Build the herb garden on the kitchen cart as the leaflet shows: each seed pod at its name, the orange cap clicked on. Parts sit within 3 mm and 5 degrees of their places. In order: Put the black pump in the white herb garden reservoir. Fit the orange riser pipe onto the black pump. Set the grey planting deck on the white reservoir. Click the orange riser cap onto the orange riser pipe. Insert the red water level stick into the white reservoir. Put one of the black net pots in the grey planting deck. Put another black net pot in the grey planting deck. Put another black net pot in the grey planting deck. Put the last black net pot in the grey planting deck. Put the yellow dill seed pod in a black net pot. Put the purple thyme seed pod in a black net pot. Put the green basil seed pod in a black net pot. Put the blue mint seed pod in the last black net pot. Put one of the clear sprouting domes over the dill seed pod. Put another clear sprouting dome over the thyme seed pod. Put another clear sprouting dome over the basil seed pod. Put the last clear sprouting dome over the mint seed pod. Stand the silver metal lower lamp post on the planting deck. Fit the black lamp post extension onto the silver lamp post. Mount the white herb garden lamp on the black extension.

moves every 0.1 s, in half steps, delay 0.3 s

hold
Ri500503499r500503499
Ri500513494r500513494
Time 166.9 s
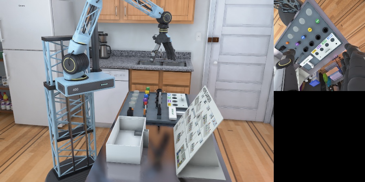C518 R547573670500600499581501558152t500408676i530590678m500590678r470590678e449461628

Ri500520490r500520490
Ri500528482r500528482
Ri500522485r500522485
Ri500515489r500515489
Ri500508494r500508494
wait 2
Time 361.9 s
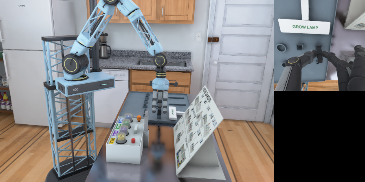C518 R537629586499600493489493401012t500482675i530613666m500517678r470612667e469473621

R473434411i500492504
R473436408i500494503m500470486r500499501
R472442406
R474444404i500495502
R470448402r500501500
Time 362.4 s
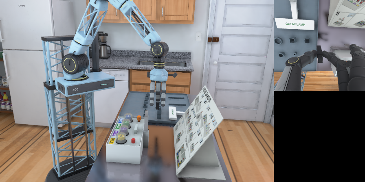C518 R531611569499600493489493401012t500482675i530601673m500517678r470608670e457466618

R470448402
R471450400500500500500
R471452400
R471458400
R471460397
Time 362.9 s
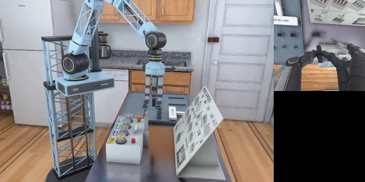C518 R524597544499600493489493401012t500482675i530596676m500517678r470607671e450465611

R471464397500500500500
R470472399
R476490418
R485506442
R492510470
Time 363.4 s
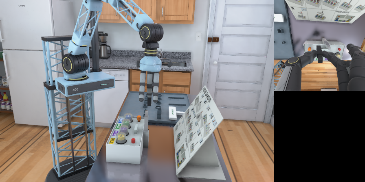C518 R516586517499600494489494401012t500482675i530596676m500517678r470607671e448467602

hold
R498500499
hold
hold
hold
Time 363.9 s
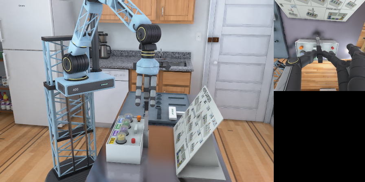C518 R513587507499600494489494401012t500482675i530596676m500517678r470607671e450470595

R499500502
R499506502497502500500
R502510501
R502510501
R500510500
R500510500
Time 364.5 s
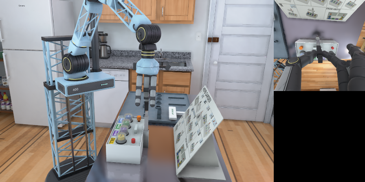C518 R513588507499600493488493401012t500482675i530596676m500517678r470607671e450470595

R499510502
R499512502
R500512500
R500510500
R500510500
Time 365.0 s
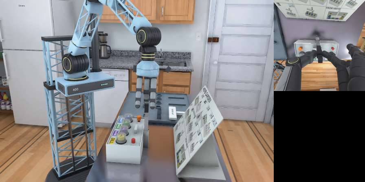C518 R513590507498600493488492401012t500482675i530596676m500517678r470607671e450470595

R500510500
R500510500t500511496m500482493
R500510500t500502499m500497499r500501500
R500508500t500499500m500501500
hold
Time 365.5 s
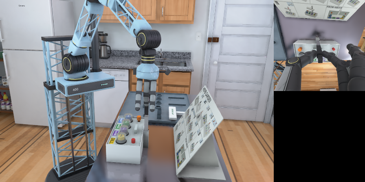C518 R513593507498600493488493401012t500482675i530596676m500517678r470607671e451471594

Rt500499500r500501500
Rm500500499
Rt500496500m500503500
Rt500494500i500513493m500506500r500507495
Rt500493500i500517491r500512491
Rt500496500i500517490m500503500
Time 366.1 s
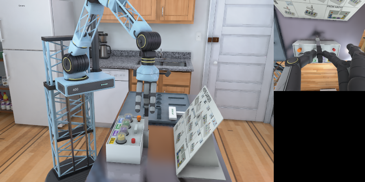C518 R513595507498600493488493401016t500479676i530596676m500519678r470608670e452472593

R498494499t500499500i500516489r500511491
R500472500i500513490
R500442500t500498500i500510492m500502500r500505495
R500412500t500496500m500504500
R502398501
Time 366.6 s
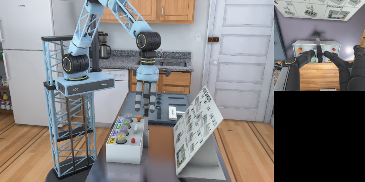C518 R513595507498600493488493401028t500473676i530614665m500524678r470619662e452471594

R507396508500494500500
R517408520502488501500i500501499
R537428547502478501500r500501500
R557450568502470501500
R568468584502466501500
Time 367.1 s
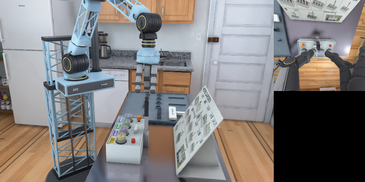C518 R514573507499600492489492401035t500470676i530624658m500528678r470624657e446467599

R570482588504466501500
R570496588504466501500
R570504588503464500500
R571512589503464500500
R570518588503466500500
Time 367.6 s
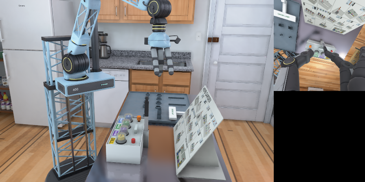C518 R528561525500600494514494401035t500470676i530625657m500528678r470625657e445464606

R569526585502466501500
R568532587502466501500
R566538586503466502500
R566542583504466501500
R562550578503466500500
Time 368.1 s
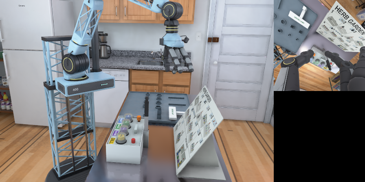C518 R546564547501600496545496411035t500470676i530625657m500528678r470625657e450465610

R561556576503466500500
R556564576502466501500
R555570570502466501500
R552578565502466501500
R546582559503466500500
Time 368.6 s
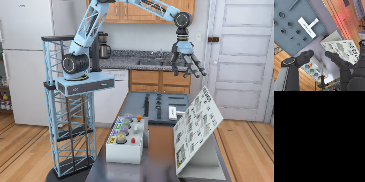C518 R563576568500600498570499429035t500470676i530625657m500528678r470625657e461470610

R543590553503466500500
R537596547500466500500
R531602540500466500500
R524604532502466501500
R516606522502466501500
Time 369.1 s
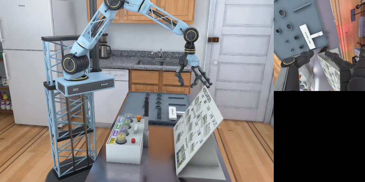C518 R576597585499600500589501454035t500470676i530625657m500528678r470625657e475480609

R511602515500470500500
R504586508500478500500
R500560503501488498500
R500530500501494498500
R500508500
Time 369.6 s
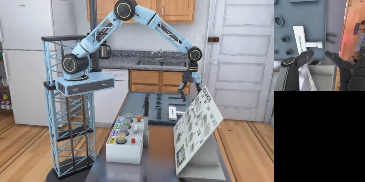C518 R583624593497600500598503483035t500470676i530625657m500528678r470625657e488492606

hold
hold
R500510497t500502500m500498500
R500518497498500499500t500503499i500499501m500496499r500499500
R500524500t500501500i500501500m500499500
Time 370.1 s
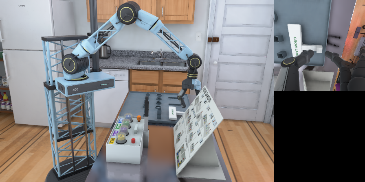C518 R583632593497600501599503489035t500470676i530625657m500528678r470625657e491496605

R499524502t500503499i500499501m500496499
R499520502t500506499i500495505m500492498r500499500
R501514498t500502500i500499501m500497500r500505496
R500508500t500509498i500499500m500487496r500504497
Rt500500501i500504497m500501502r500507494
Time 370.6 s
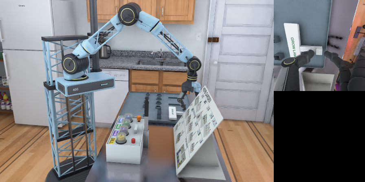C518 R583637593497600500599503489031t500471676i530625656m500526678r470620661e492498605

Rt500503501m500499502
R498500499t500504499i500501499m500494498r500501498
Rt500514495i500494505m500478491r500497503
Rt500522490i500493506m500467482r500493506
Ri500492506m500468484r500492506
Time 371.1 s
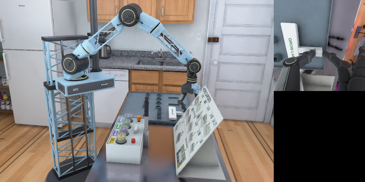C518 R583639593497600500599503489021t500476675i530623658m500520678r470623658e493499604

Rt500523491i500492506m500467484r500492506
R500496500t500522491i500492506r500492506
R500474500i500492505r500492505
R498446499i500492505r500492505
R495416496i500492505r500492505
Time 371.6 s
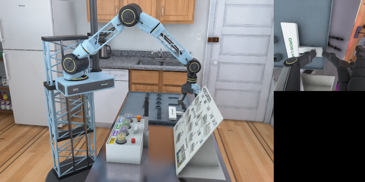C518 R583639593497600500599503489016t500478674i530615664m500517676r470615665e493499604

R490400490i500492505r500492505
R481394479i500492504r500492504
R472396467
R463402456i500495502
R459410448i500496502r500496502
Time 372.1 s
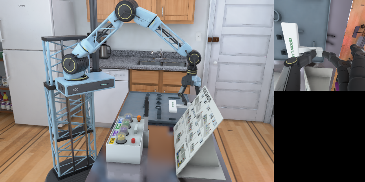C518 R582624592498600500599502489015t500479675i530603672m500517677r470604672e487492606

R452418440
R448424435
R446430431
R445434430
R443440426
